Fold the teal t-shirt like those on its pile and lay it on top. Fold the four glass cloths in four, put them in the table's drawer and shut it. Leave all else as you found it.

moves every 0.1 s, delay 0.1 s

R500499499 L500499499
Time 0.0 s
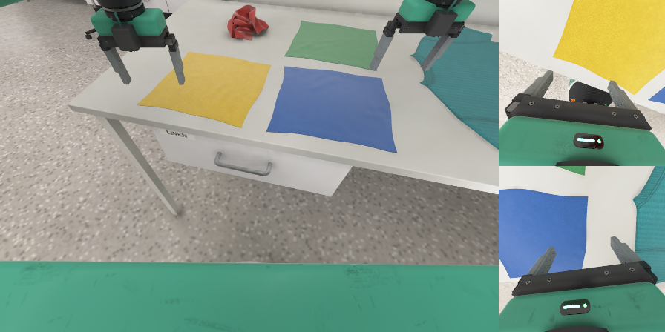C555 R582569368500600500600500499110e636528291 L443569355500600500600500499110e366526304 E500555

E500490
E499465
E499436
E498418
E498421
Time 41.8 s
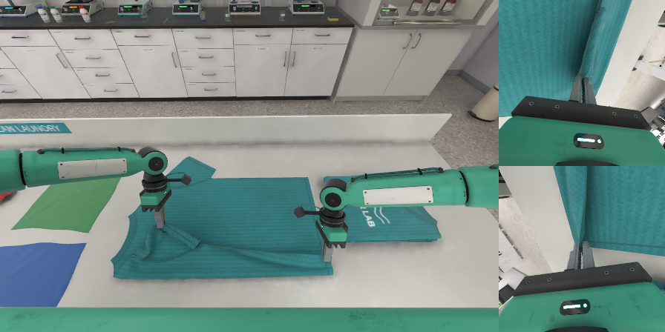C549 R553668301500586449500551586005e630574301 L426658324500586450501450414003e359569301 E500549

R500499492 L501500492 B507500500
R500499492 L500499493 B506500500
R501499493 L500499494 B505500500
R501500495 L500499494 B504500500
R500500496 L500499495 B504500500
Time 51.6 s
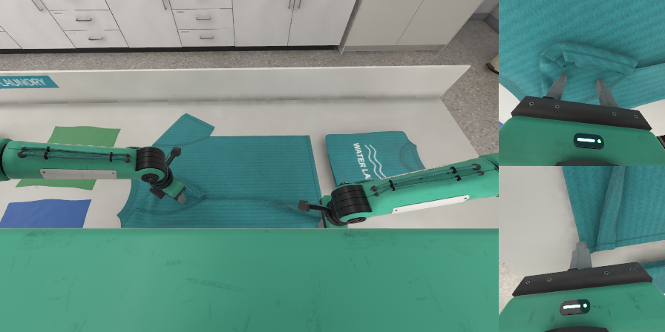C560 R552669290500600500499500600000e638576294 L432670317499600500586501449059e352574293 E500560

hold
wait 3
R500500502 L501499502
R500500506 L503499505
R499500510 L505500508
R499500512 L507500510500500499500
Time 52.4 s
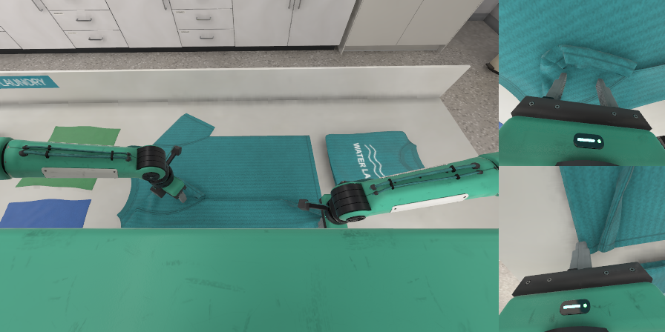C560 R552669291500600500499500600000e637576294 L432670318499600500586501449059e353574294 E500560

R500500513 L507499511
R500500512 L506499511
R500500512 L507499511
R500499513 L507499511
R499499513500499500500 L507499511
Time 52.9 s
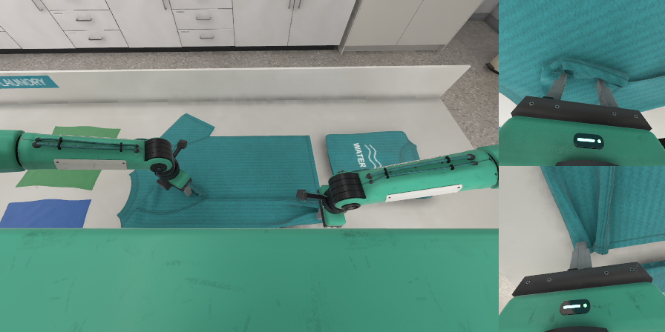C560 R552670299500600500499500600000e636575296 L436670324500600500586500449059e357575299 E500560

R499500513 L506499511
R500500513 L506499511
R501499513e496495506 L507499511e509499510
R500499513 L507499511e508498510
R500499513 L507499511
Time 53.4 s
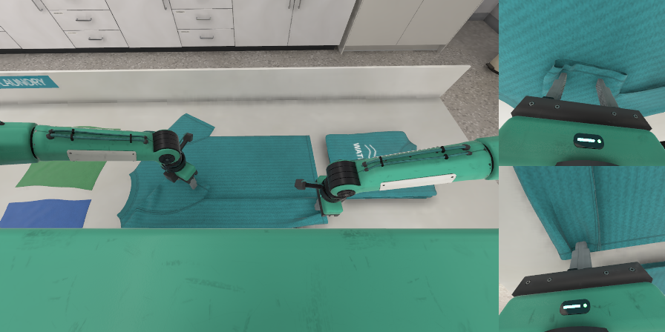C560 R552670307500600499499501600000e635573298 L440670331500600499586500449059e361575303 E500560

R500499513 L506499511
R499498513 L506499511
R499499513 L506499510
R500499512 L506498509
R501498511 L505497509
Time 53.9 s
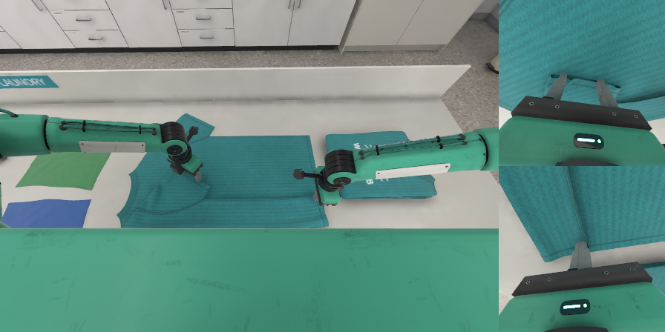C560 R552669315500600500499500600000e633571301 L444670337500600500586500449059e365575307 E500560

R500497511 L505496508
R500494510 L504494507
R500492510 L503491506
R500490510 L503489506
R499489509 L503488505
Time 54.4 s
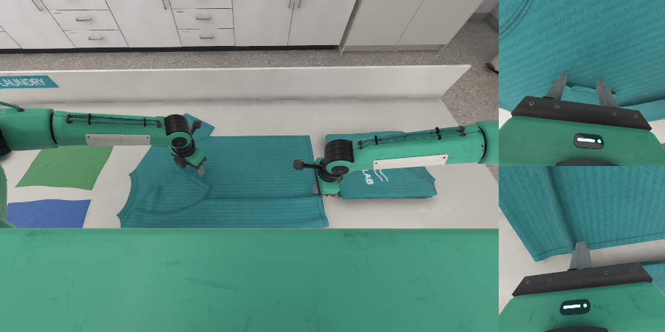C561 R552668320500600500499500600000e633569302 L446668342500600500586500449059e367575310 E500560

R499491506 L503490503
R500493504 L502493502
R500496502
L500498500
hold
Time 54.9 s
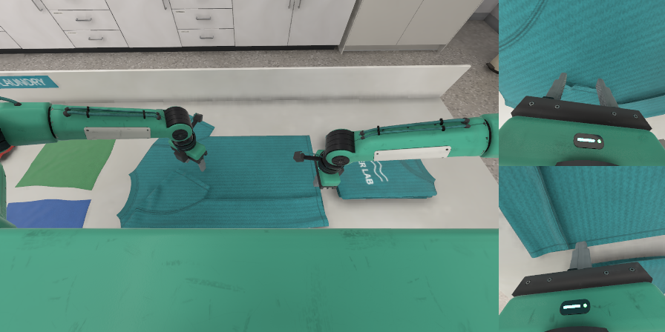C561 R552663325500600500499500600000e633567302 L447663344500600500586500449059e368573311 E500560

L500499499
hold
R500499499
R500498502e498497503 L498498503500502500500
R501495508e497495504 L495495509500505500500
R501493516e496494505 L491492517501509500500e501491503
R501492522e495494506 L488490524500514500500e500489503
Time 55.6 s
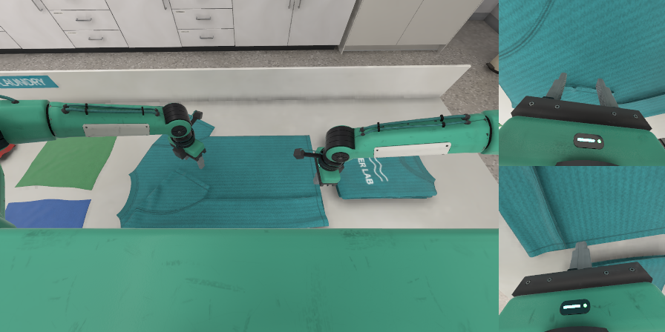C560 R552662327500600500499500600000e632566303 L446662347500600500583500444059e368572311 E500560

R501492525e494495507 L487490529500516500500e502490504
R501493526e493495508 L486492531500517500500
R501494527 L486493531500517500500
R501495528501501500500 L487494532501516500500
R501497527 L487497532501516500500
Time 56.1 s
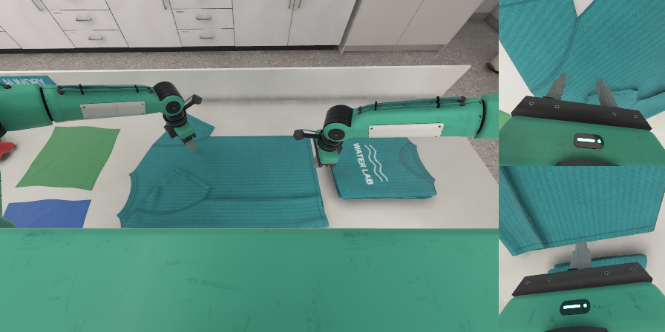C561 R552659342500600500499500600000e629563306 L438658364500600500562499421059e369567313 E500560

R501498528 L487497533501517500500
R501499528500500500510 L487499533500517500494
R501500529 L487501534500516501500
R501502530500500500512 L488503536501516501486e519504513
R501503530e484502513 L488504537501517500500e522505515
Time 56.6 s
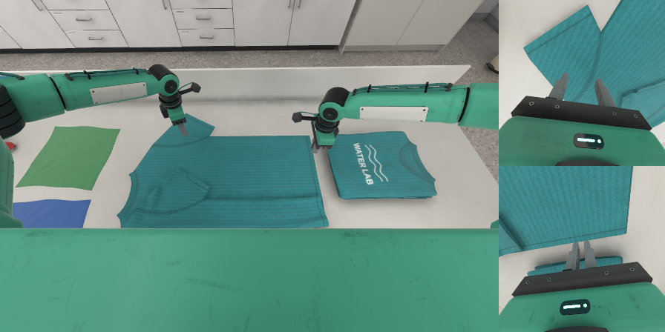C561 R553659359500600500499500600019e625563311 L431658384500600500534500406046e374568316 E500560

R501505530501500500511e484502513 L488506537501516500493
R501507531 L488509538501516500500
R501507526500500500504 L490509534501514500496
R501505520 L493507524500511500500
R500503511 L496503514501507501500
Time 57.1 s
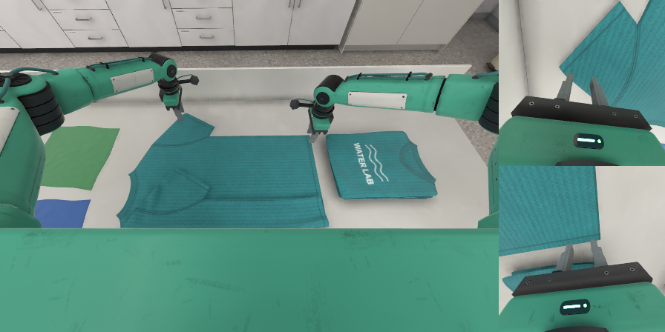C561 R553662375500600499499501600035e616565317 L425662403501600500506500400035e387573323 E500560

hold
R500499499 L499499499
hold
hold
R499503500 L500504500
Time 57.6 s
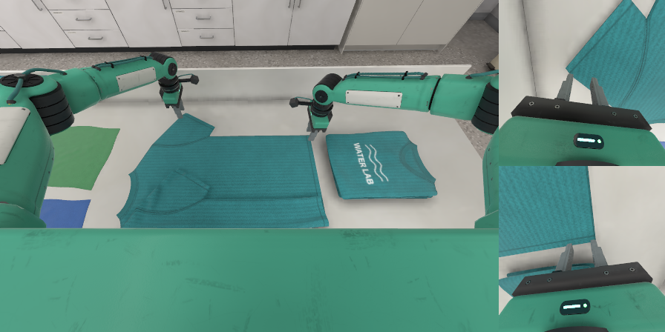C561 R553663377500600500499500600035e615567318 L424663406500600500501500400035e390574325 E500560

R499508500 L501508500
R499513500501500499500 L502512500
R498515500 L503514500
R498513499 L502513500
R499508499 L501508500500501500500
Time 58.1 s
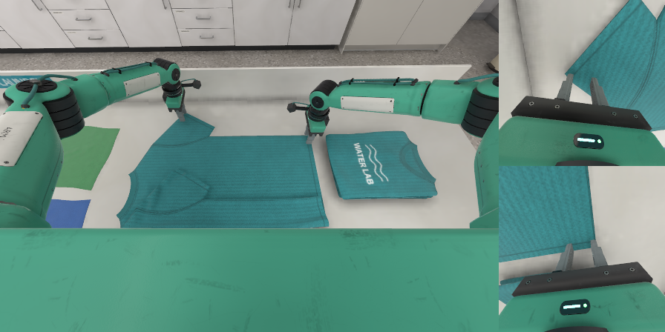C561 R552669377501600500499500600035e612570319 L425669407500600500501500400035e393578325 E500560

R500503499 L501503499
R500500499
hold
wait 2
R500500499 L500500499
R500502499 L500501499
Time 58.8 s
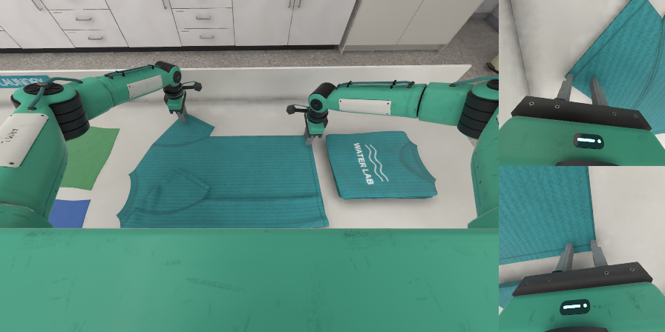C561 R552671377501600500499500600035e612571319 L425671407500600500501500400035e395580326 E500560

R500502499 L500502498
R500502499 L500502498
R500502499 L500502499
R500502499 L500503499
R500502499
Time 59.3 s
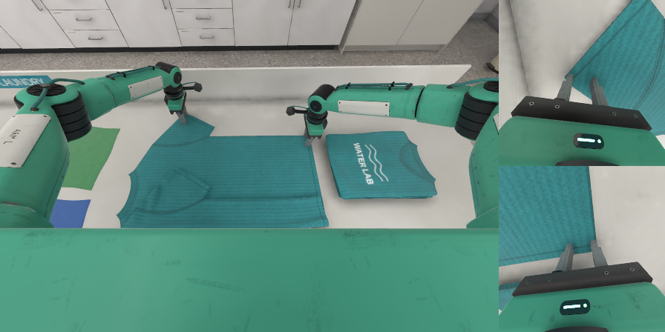C561 R552673378501600501499499600035e611572320 L425672408500600500501500400034e396581326 E500560

L500502498
R500502499
hold
L500503498
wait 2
R500503499500500500496 L500503498499500500496
R500502499 L500502498
hold
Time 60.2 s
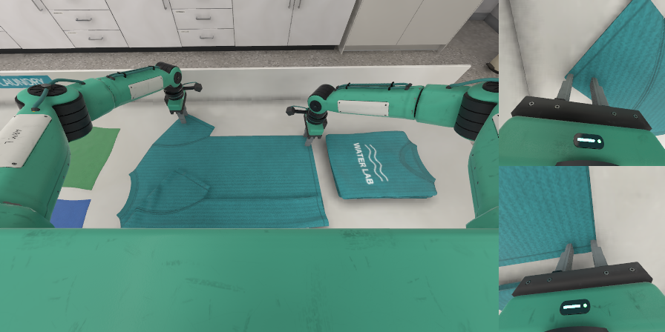C560 R552673378501600500499500600031e611573320 L426672408500600500501500400032e396581326 E500560

hold
R500502500500500500495 L500503498500500500495
hold
R500502499 L499502498
hold
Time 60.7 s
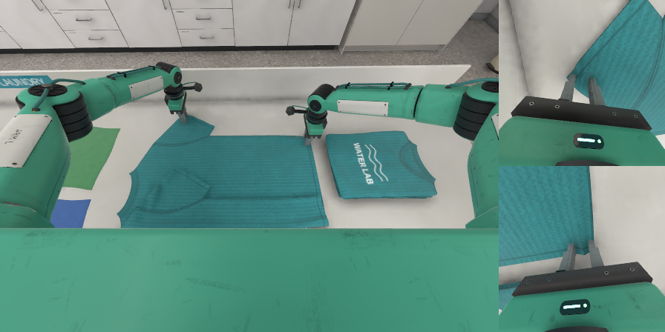C560 R552673378501600500499500600026e611573320 L426672408500600500501500400026e396581326 E500560

R500502499501500500495 L499503499500500500496
hold
L499502498
hold
R500502499500500500496 L499503498500500500495
hold
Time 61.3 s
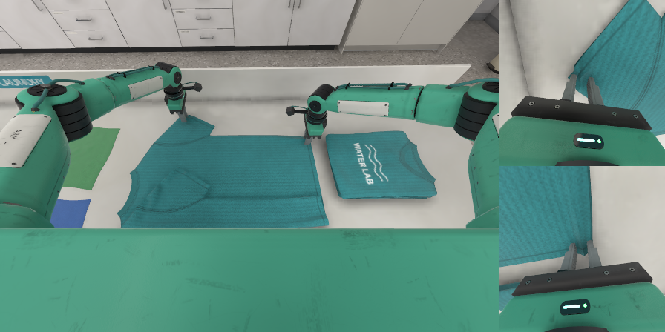C560 R552673378501600501499499600021e611573320 L426672408500600500501500400022e396581326 E500560

hold
hold
R500502500500500500495 L499502498499500500495
hold
hold
L500503499
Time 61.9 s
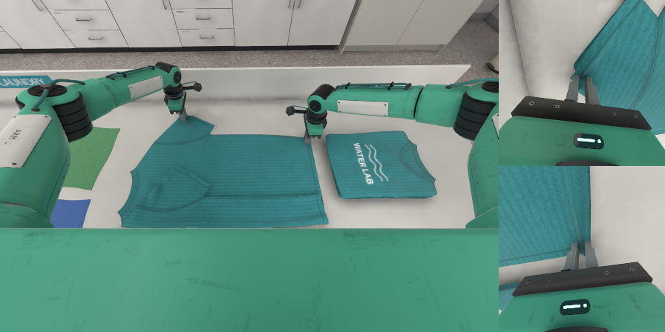C560 R552673378501600500499500600013e611573320 L426672408501600500501500400013e396581326 E500560

R501502499500500500496 L500503499500500501496
hold
L499502498
L499502498500500500500
R500502499501500500497 L499503498500500500497
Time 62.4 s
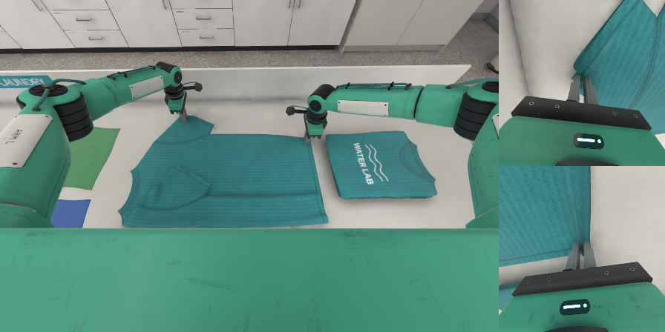C560 R552673378501600500499500600009e611573320 L426672408500600500501500400009e396581326 E500560

hold
R500502499500500500500 L499502498500500500505
hold
L499503498500500500495
R501502499500500500490
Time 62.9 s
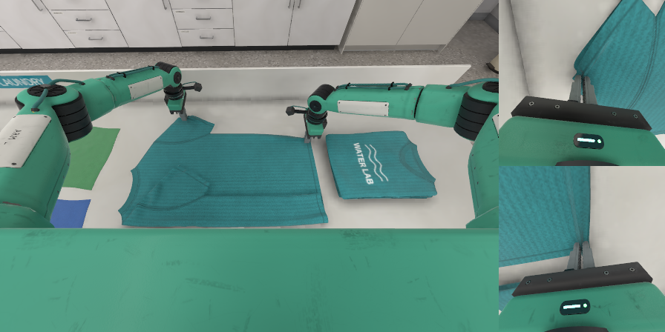C560 R552673378501600501499499600005e611573320 L426672408501600500501500400005e396581326 E500560

hold
hold
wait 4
R500499499 L499496498
R500496499 L499488497499500501500
R500491498 L499480496
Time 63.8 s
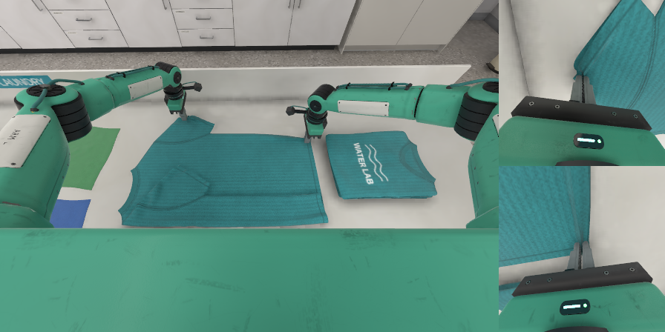C560 R552673378501600500499500600004e611573320 L426672408501600500501500400002e395581326 E500560

R500487497 L500474494
R500487496500499501500 L500472493
R500489496 L500473491501500500500
R500490496502500500500 L500474490502500500500e485483495
R500490495 L500475488502500500500e485483495
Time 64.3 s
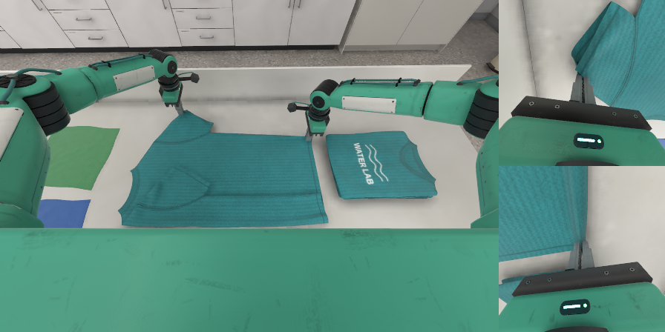C561 R552667376500600500498500600004e614570318 L425659404500600501501501400002e387573324 E500560

R500491493503500500500 L500475486502500500500e484485493
R500492493503500500500 L501477483502500500500
R500492493503500500500 L501478482502500500500
R500492493503500500500 L500480482503500500500
R500493493503500500500 L500482480503500500500
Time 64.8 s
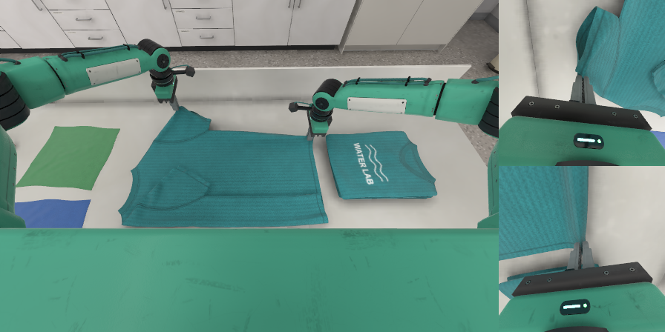C561 R552663373500600506499494600004e618567316 L426646397499600505501505400002e376564319 E500560

R500493492503500500500 L500482479503500500500
R501494491503500500500 L500483478503501500500
R500494491503500500500 L501484477503501500500
R500495490504500500500e504495497 L501486476503500500500e486490489
R500495490504500500500 L500489475503500500500
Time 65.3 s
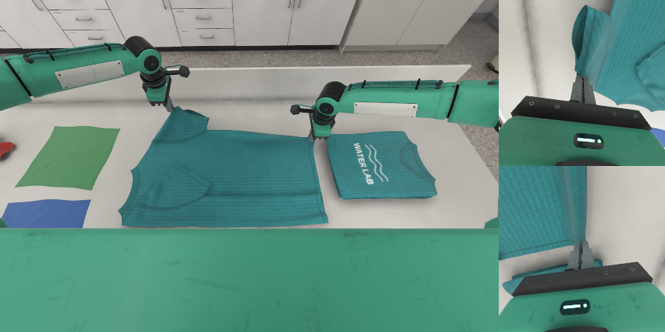C561 R552659370500599511499489599004e622565313 L426637385499599512500512401002e366559311 E500560

R500496491504500500500 L500490475503500499500
R500497491503500500500 L501492475503500499500
R500497490503500500500 L501493474503500500500
R501497490504500500500 L500494474503500500500
R500498490504500500500 L500495473503500500500
